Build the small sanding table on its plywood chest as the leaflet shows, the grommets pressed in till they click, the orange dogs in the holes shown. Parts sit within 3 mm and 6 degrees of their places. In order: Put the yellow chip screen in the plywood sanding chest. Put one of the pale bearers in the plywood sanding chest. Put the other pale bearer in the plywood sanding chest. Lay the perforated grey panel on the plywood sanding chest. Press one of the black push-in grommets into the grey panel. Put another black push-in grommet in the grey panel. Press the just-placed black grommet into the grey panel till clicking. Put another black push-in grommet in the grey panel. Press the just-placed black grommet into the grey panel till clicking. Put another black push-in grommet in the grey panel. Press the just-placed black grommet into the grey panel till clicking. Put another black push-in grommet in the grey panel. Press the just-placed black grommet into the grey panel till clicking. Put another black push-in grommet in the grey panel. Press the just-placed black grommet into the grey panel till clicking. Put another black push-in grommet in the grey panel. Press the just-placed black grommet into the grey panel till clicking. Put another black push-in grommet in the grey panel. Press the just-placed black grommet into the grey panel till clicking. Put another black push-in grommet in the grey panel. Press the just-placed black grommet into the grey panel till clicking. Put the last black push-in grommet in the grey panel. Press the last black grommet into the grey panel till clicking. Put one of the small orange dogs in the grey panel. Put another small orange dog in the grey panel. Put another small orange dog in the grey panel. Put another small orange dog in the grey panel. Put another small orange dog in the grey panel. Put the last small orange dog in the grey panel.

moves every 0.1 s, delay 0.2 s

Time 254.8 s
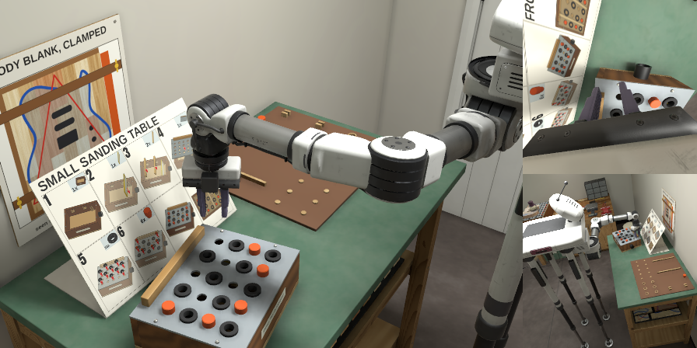C534 R477692504499600501599501488033e551629450

R515506549500519499500
R515506550500519499500
R515507550501519500500
R515507550501519500500
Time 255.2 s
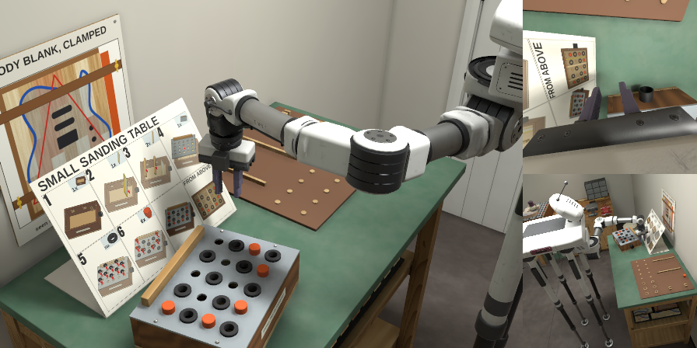C534 R484694525500600501592500460033e544630457

R515506550500519500500
R515506550500519500500
R514507550500518500500
R514506550500518500500
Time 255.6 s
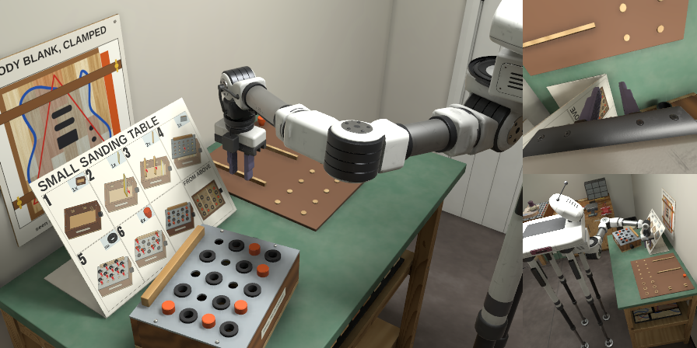C534 R491698549500600501574500433033e536632468

R513506550500519500500
R513506551501519501500
R512507551501519501500
R510507551500519500500
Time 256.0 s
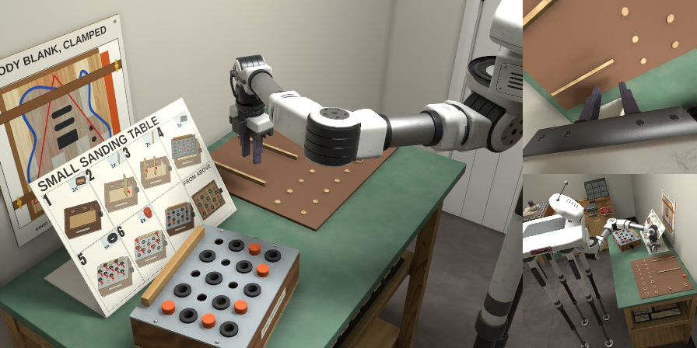C534 R497700571500600501553501415033e529634484

R508506551500519500500
R507506552500519500500
R506506552500519500500
R505507552500519501500
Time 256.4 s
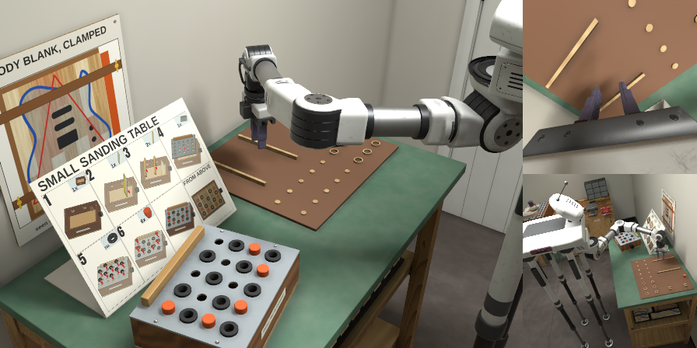C534 R499703590500600501530500405033e525636503

R503506552501518501500
R502506552501518500500
R501506552500519500500
R500507552500519501500
